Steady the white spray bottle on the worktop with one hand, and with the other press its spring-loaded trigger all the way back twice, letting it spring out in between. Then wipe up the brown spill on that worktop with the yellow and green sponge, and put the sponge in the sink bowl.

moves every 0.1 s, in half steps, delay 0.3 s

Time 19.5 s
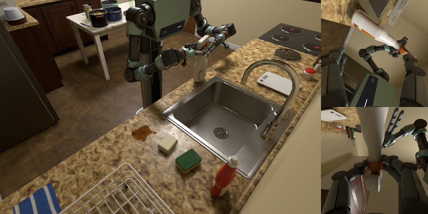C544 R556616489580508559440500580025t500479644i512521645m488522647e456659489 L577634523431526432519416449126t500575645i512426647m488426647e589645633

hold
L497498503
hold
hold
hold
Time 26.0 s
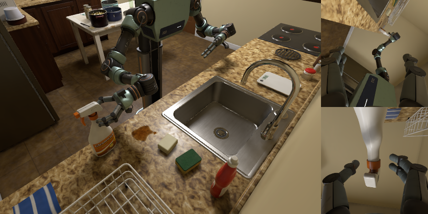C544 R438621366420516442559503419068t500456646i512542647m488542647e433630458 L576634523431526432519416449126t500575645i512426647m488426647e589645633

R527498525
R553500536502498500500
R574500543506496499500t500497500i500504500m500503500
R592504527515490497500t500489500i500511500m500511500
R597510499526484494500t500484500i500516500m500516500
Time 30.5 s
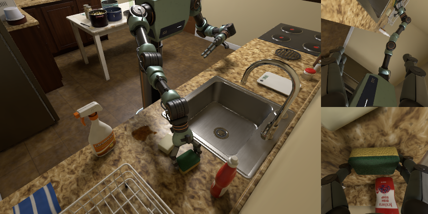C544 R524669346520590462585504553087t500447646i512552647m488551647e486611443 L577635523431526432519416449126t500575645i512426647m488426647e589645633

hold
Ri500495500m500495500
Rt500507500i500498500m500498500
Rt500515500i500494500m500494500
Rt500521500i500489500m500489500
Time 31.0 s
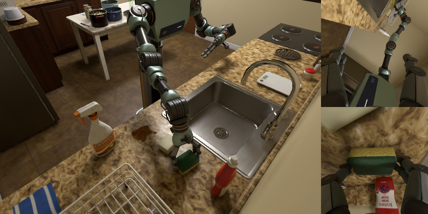C544 R524669346520590462585504553087t500443646i512546647m488547647e486611443 L577635523431526432519416449126t500575645i512426647m488426647e589645633

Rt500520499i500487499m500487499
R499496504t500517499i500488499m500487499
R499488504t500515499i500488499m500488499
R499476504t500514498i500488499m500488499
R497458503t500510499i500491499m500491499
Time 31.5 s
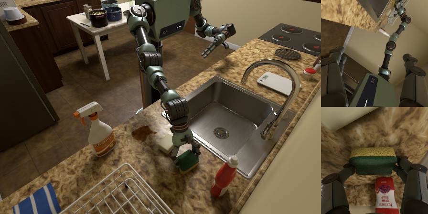C544 R524669346520590462585504553068t500456646i512540647m488541646e486611443 L577635523431526432519416449126t500575645i512426647m488426647e589645633

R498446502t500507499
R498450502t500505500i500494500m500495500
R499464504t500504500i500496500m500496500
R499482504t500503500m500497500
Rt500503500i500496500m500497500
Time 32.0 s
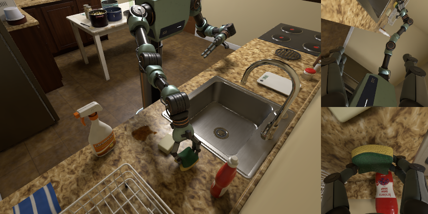C544 R524661346520590462585504553059t500461645i512536647m488536646e485611443 L577635523431526432519416449126t500575645i512426647m488426647e589645633

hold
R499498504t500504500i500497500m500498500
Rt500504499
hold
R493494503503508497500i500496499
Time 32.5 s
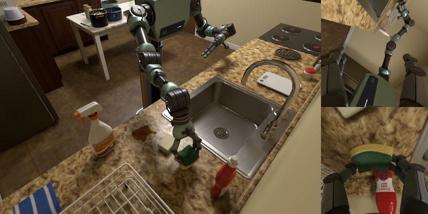C544 R524658346520590462585504553063t500457646i512538647m488537647e485611443 L577635523431526432519416449126t500575645i512426647m488426647e589645633

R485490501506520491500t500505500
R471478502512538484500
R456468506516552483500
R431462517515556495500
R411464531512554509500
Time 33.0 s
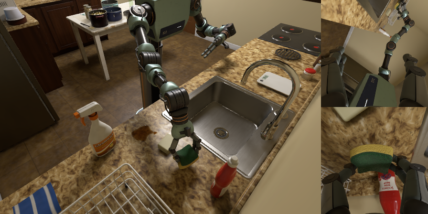C544 R523657346520591463589499545066t500456646i512539647m488538647e484610443 L577635523431526432519416449126t500575645i512426647m488426647e589645633

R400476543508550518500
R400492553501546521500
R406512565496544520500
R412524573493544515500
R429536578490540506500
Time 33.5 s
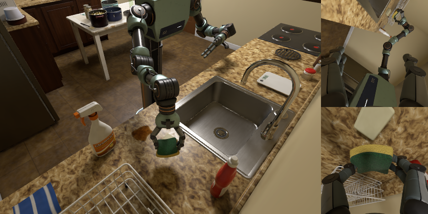C544 R503650353501594467600499500066t500455646i512539647m488539647e475615443 L576635523431526433519416449126t500575645i512426647m488426647e589645633

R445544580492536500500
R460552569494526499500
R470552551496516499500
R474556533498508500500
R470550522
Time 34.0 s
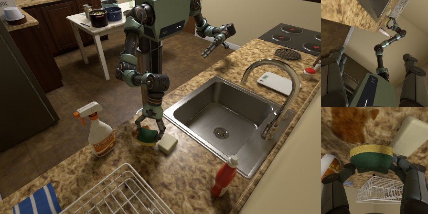C544 R484658371481591463594505465066t500455646i512539647m488539647e453631452 L576635523431526433519416449126t500575645i512426647m488426647e589645633

R456530521
R439510525
R430500529
R431500534
R454500543
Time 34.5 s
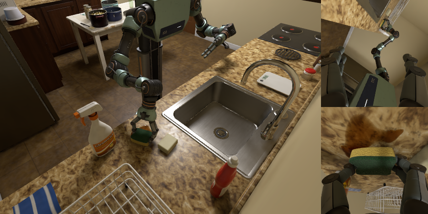C544 R475669379480590462592504461067t500455646i512540647m488540647e438634459 L577635523431526432519416449126t500575645i512426647m488426647e589645632

R485500550
R523500536
R550500513
R568500491
R571500477
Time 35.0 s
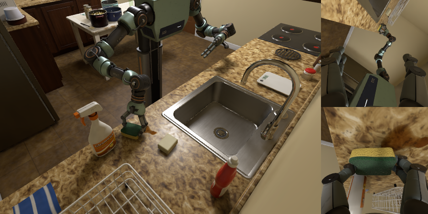C544 R465669388480590462592504461068t500455646i512540647m488540647e416615461 L576635523431526432519416449126t500575645i512426647m488426647e589645632

R572500473
R572500479
R560500507
R541500536
R502500548
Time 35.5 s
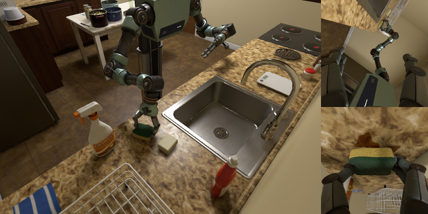C544 R480669385480591463592504460067t500455646i512538646m488540647e436635462 L577635523431526432519416449126t500575645i512426647m488426647e589646632

R462500543500500500500
R437500535
R431498532
R439484527
R456464523
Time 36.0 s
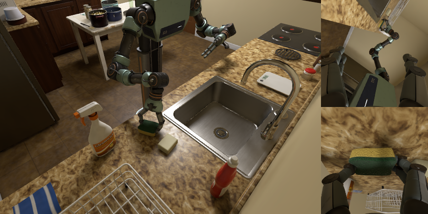C544 R483669392480590462592504460068t500455646i512539647m488540647e438638464 L577635523431525432519416449126t500575645i512426647m488426647e589645633

R486434515
R510412510
R520420504
R514440501
R505470503
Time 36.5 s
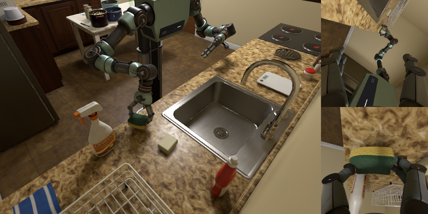C544 R472661398480591463592504461068t500455646i512539647m488540647e416615461 L576635523431526432519416449126t500575645i512426647m488426647e589645632

hold
hold
R498498502
R502498500
R513500497503494495500
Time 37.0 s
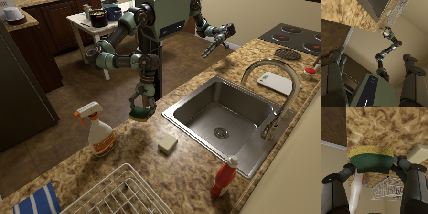C544 R475651398480591463592504461068t500455646i512539647m488540647e418612458 L576635523431526432519416449126t500575645i512426647m488426647e589645632

R531502490507486489500
R558502480508474483500
R581502469509464479500
R595500462504458480500
R599500459501456486500
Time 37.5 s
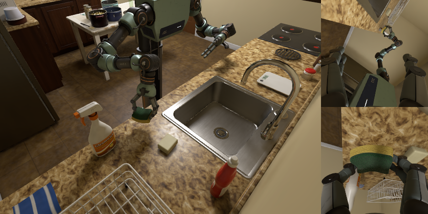C544 R479651397487593465594501467067t500455646i512539647m488540647e420615457 L576635523431526432519416449126t500575645i512426647m488426647e589645632

R602498463495458493500
R607498469494460499500
R607502481492462507500
R612504494493462511500
R610504510493462515500
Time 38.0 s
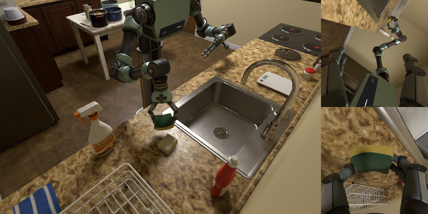C544 R504652387511594467599490502067t500455646i512539647m488540647e444632455 L577635523431526432519416449126t500575645i512426647m488426647e589645632

R607504524492464517500
R602510537493468515500
R600514549492468510500
R590522557491472504500
R581534559493474496500
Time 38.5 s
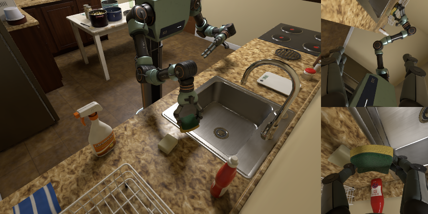C544 R533654387511593466594501534067t500455646i512539647m488540647e478638458 L577635523431526432519416449126t500575645i512426647m488426647e589645633

R572554555495476495500
R563568547497480495500
R550588534500486498500
R536600520
R521606509502498500500
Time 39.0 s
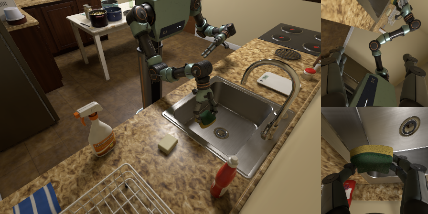C544 R555663401518592464583505555067t500455646i512539647m488540647e495644472 L577635523431526432519416449126t500575645i512426647m488426647e589645633

R513612505
R508610502500498498500
R507608504499498496500
R505594503495500495500
R503576503495500497500
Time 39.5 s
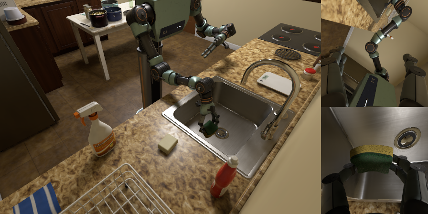C544 R563689404520592466581505559067t500455646i512539647m488540647e497648481 L577635523431526432519416449126t500575645i512426647m488426647e589645633

R501552504
R500532502
R498514502
hold
hold
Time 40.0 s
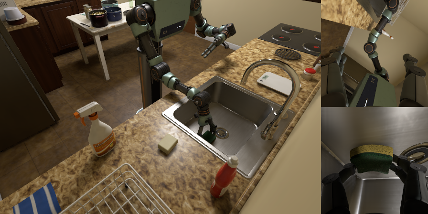C544 R564710405522591464580504560067t500455646i512539647m488540647e497650483 L577635523431526432519416449126t500575645i512426647m488426647e589645633

hold
Rt500505500i500496500m500496500
Rt500500501i500502500m500502500
Rt500490501i500513501m500513501
Rt500485500i500519500m500519500
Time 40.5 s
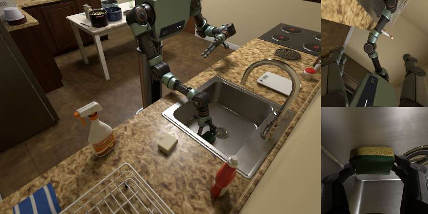C544 R564711405522591464580504560068t500455646i512539647m488540647e497650483 L577635523431526432519416449126t500575645i512426647m488426647e589645633

Rt500487499i500517499m500517499
Rt500491498
Rt500496499i500504499m500504499
Rt500499500i500501500
Rt500501500
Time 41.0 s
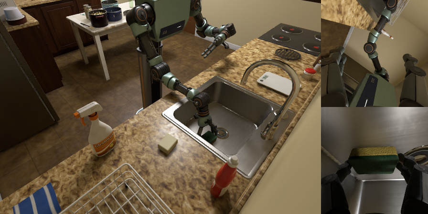C544 R564711405522591464580504560103t500439646i512559647m488559647e497650483 L577635523431526432519416449126t500575645i512426647m488426647e589645633

hold
R498496500
R498482500
R498462500
R500436498502502498500
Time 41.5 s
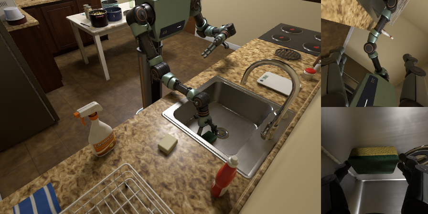C544 R564711405522591464580504560106t500438645i512561647m488561647e497650483 L577635523431526432519416449126t500575645i512426647m488426647e589645633

R505416497
R510396490504502501500
R513390489503500503500
R514384485501498504500
R511388486499496504500
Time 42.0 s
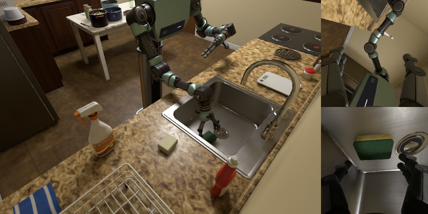C544 R565697404522591465581503559106t500438645i512561647m488561647e497649483 L577635523431526432519416449126t500575645i512426647m488426647e589645633

R511384486496496501500
R508394490496498499500
R506416493498502498500
R503444495499502496500
R501472496
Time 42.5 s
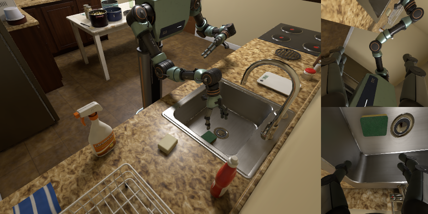C544 R569669401521591465579505561106t500438645i512561647m488561647e503642476 L577635523431525432519416449126t500575645i512426647m488426647e589645633

hold
hold
hold
hold
hold
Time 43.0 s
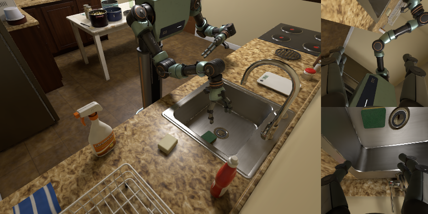C544 R570659399522590464580504560106t500438645i512561647m488561647e506638473 L577635523431526432519416449126t500575645i512426647m488426647e589645633

R498498502
hold
hold
hold
hold
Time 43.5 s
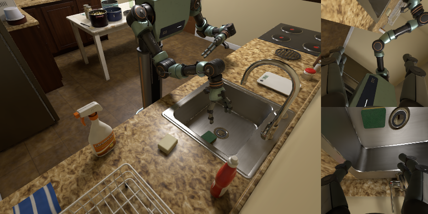C544 R570659400522590464580504560106t500438645i512561647m488561647e506638473 L577635523431526432519416449126t500575645i512426647m488426647e589645633

hold
hold
hold
hold
hold
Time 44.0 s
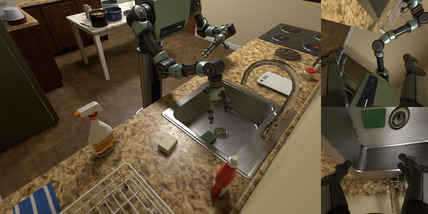C544 R570659400522590464580504560106t500438645i512561647m488561647e506638473 L577635523431526432519416449126t500575645i512426647m488426647e589645633

hold
hold
hold
hold
hold
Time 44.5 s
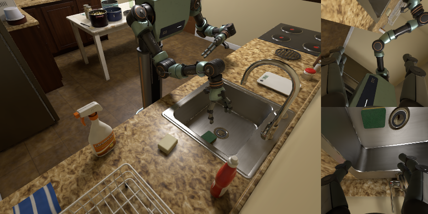C544 R570659400522590464580504560106t500438645i512561647m488561647e506638473 L577635523431526432519416449126t500575645i512426647m488426647e589645633

done
